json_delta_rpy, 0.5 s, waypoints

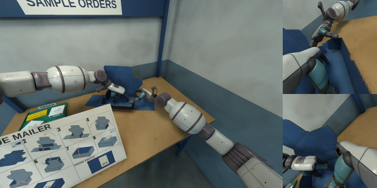R 776 107 78, -8 95 -29, 98 3 -19, 119, tips 22 -26 145, 29 150 139, 6 152 139. L 778 202 22, 1 0 -100, -20 98 -1, 59, tips 22 -3 153, 21 -111 155, 9 -54 91. Base. Head 3 40. Camera 223 3 567, 77 4 -64, 5 -100 0

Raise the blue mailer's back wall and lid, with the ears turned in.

{"right": {"position": {"x": 6.9, "y": -0.9, "z": -0.8}, "rotation": {"roll": -0.4, "pitch": -0.7, "yaw": -2.0}, "grip": 0.97, "thumb": {"thumb_x": 0.7, "thumb_y": 25.5, "thumb_z": 7.4}, "index": {"index_x": 0.7, "index_y": -20.7, "index_z": 8.7}, "middle": {"middle_x": 0.0, "middle_y": -12.6, "middle_z": 4.8}}, "left": {"position": {"x": -1.0, "y": 2.1, "z": -11.8}, "rotation": {"roll": -0.8, "pitch": 0.0, "yaw": -0.1}, "grip": 0.51, "thumb": {"thumb_x": -0.1, "thumb_y": 0.8, "thumb_z": 0.1}, "index": {"index_x": -0.1, "index_y": -1.7, "index_z": -0.1}, "middle": {"middle_x": 0.0, "middle_y": 0.0, "middle_z": 0.1}}}
